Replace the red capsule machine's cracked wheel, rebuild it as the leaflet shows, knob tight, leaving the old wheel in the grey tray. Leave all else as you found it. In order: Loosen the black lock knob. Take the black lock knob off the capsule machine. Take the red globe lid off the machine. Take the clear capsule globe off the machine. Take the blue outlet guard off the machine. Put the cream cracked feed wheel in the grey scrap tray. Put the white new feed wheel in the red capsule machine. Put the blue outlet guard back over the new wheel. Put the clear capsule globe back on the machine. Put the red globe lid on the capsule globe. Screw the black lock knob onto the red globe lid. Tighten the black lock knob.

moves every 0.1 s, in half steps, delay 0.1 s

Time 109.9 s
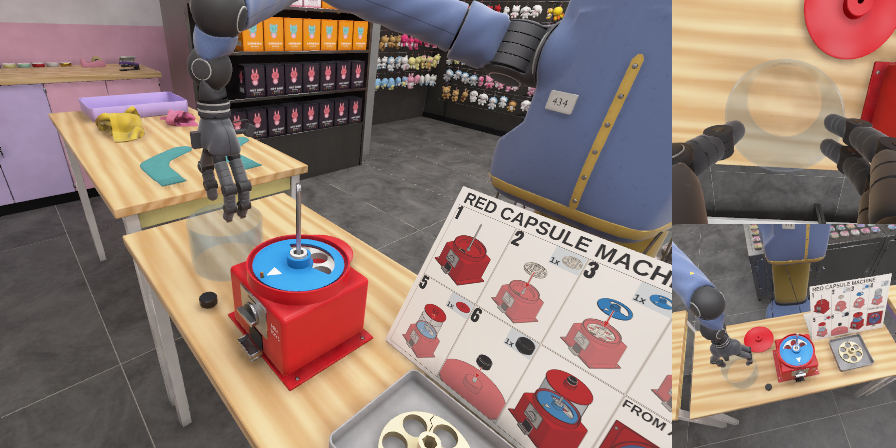C528 R442588432500600500565500424085t500445676i515553678m485553678e480472531

hold
Rt500491501i500509500m500509500
Rt500483501i500517500m500517500
Rt500479501i500524500m500524500
Rt500473499i500524500m500521500
Rt500474498i500527497m500522498
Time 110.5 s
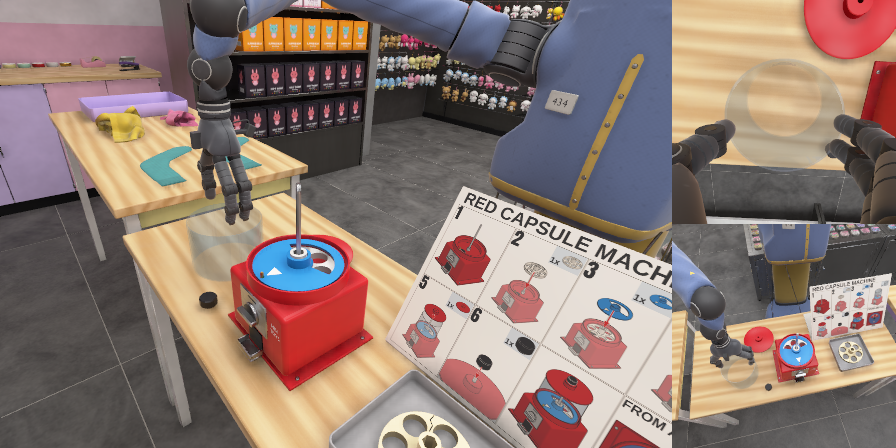C528 R442588432500600499565500424115t500431677i515568679m485568679e480472531

Rt500472491i500527491m500528491
Rt500474486i500528485m500531485
Rt500476482i500526484m500529483
Rm500519488
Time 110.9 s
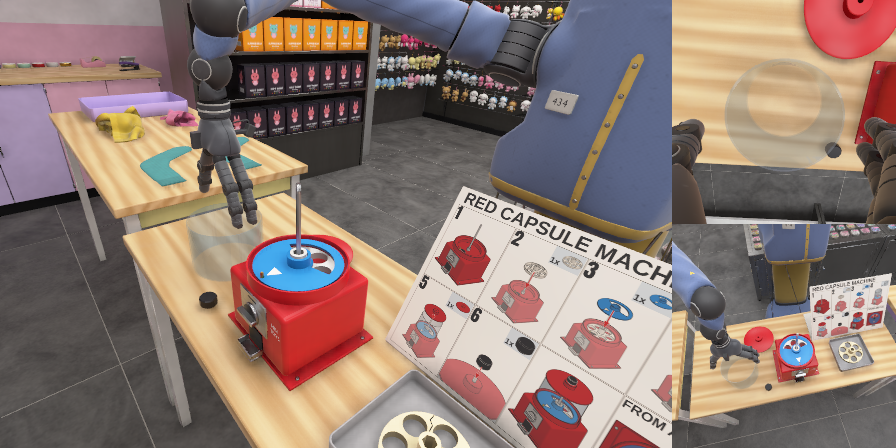C528 R442588432500600499565500424152t500398671i515601672m485599672e480472531

Rt500490491
hold
R502502498t500508507i500494503m500493504
R502518498t500513511i500487508m500487508
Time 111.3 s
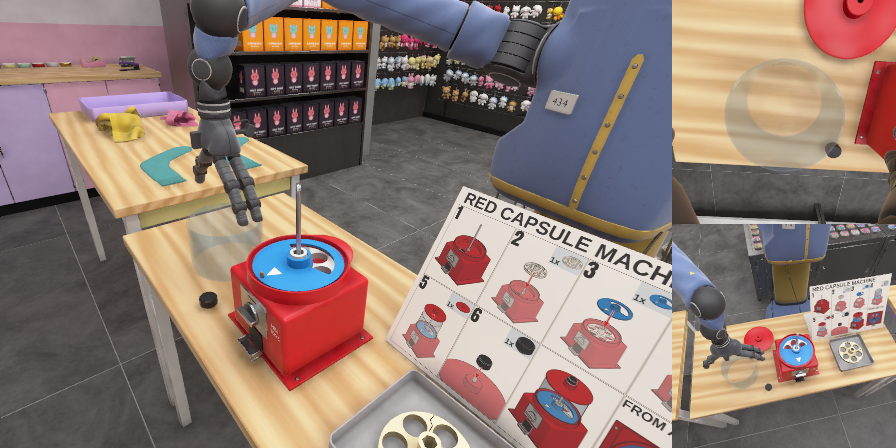C528 R442588432500600499565500424152t500381656i515618660m485618660e480472531

R504532499t500513511m500487509
R502540500t500512509i500489508m500490508
R502540500t500508506i500490507m500490507e493520491
R502532500i500493505m500493505
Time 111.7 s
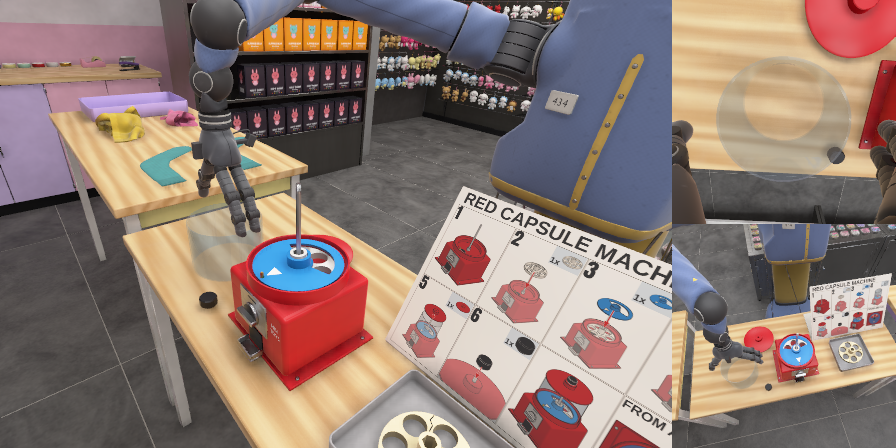C528 R442595432500600500565500424152t500394668i515606668m485606669e479476530

R504518499500500500500t500505503i500494504m500493504
Rt500501501i500499501m500498501
Rt500505502i500497501m500496502
R502496500t500503502i500496503
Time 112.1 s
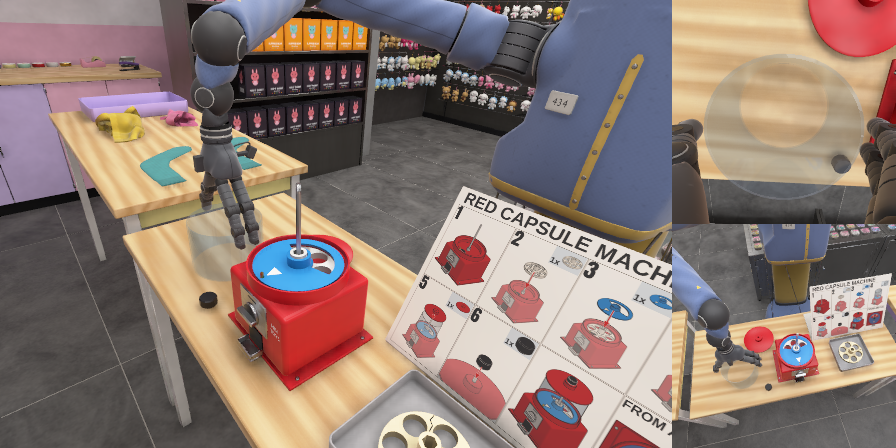C528 R442600432500600500565500424152t500401673i515599674m485598674e478478529

Rt500505503i500495503m500495503
Rm500495503
Rt500504502i500493503m500495503
Rt500503501i500494502m500495501
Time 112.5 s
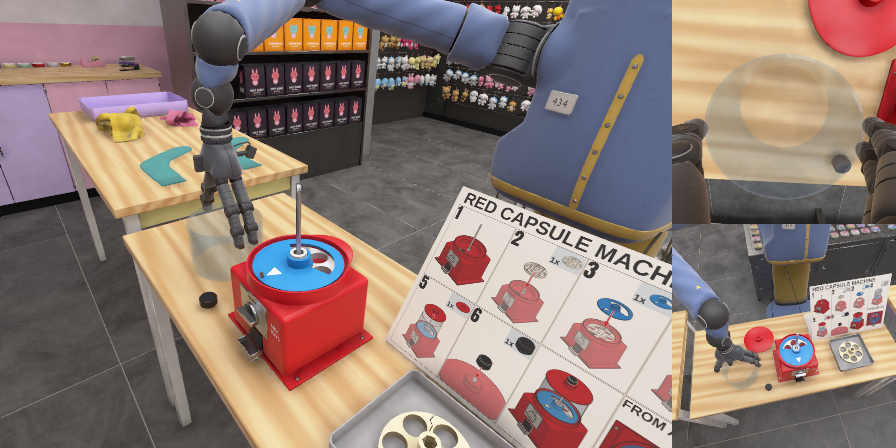C528 R442600432500600500565500424152t500405675i515595676m485593677e478478529

Rt500503501m500494501
Rt500499499i500498501m500499500
Rt500504502i500496502m500498502
Rt500509504i500492503m500495503
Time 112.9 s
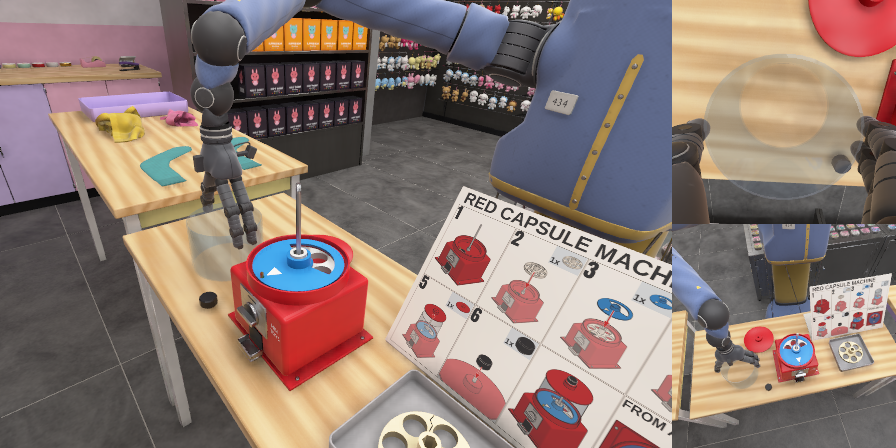C528 R442600432500600500565500424152t500406675i515590678m485590678e478478529

Rt500513505i500490504m500491504
Rm500491503
Rt500513505i500489503m500489503
hold
Rm500490503
Rm500491503
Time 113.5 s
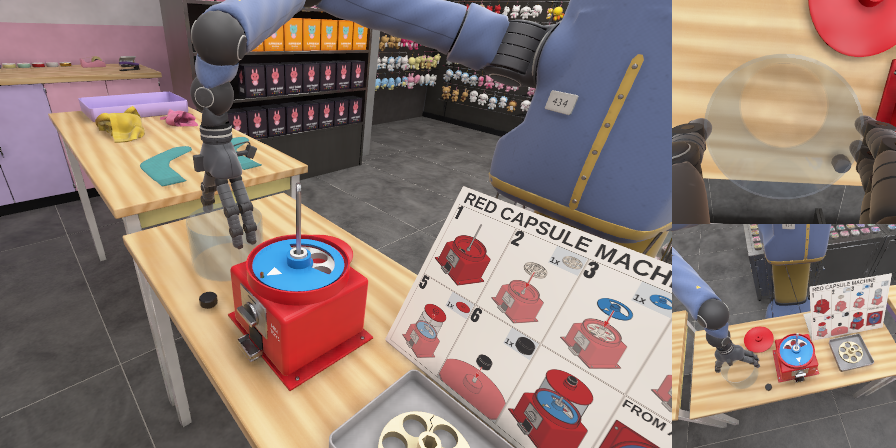C528 R442600432500600500565500424152t500408676i515588678m485588679e478478529

hold
R502486500
R502466500
R505438497
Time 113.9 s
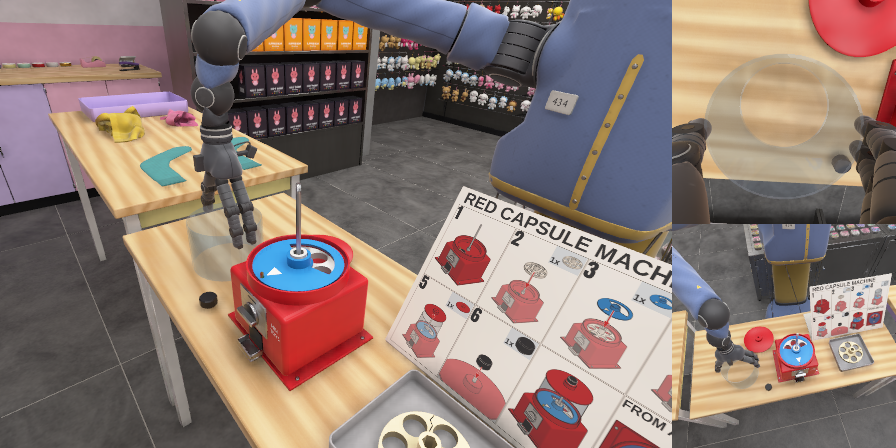C528 R442599432500600500565500424152t500408677i515588678m485588679e478477529

R510412491
R517398484e513452492
R524394476e522426479
R531396469e525420470
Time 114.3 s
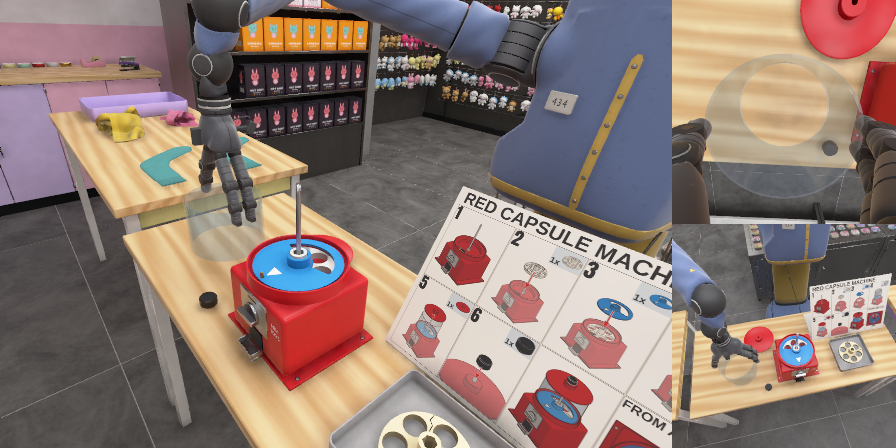C528 R443584431500600499565499424152t500408677i515588678m485588679e481470530

R534400463e523434471
R537404459e526432464
R540406456e531426460
R545406451e529434458
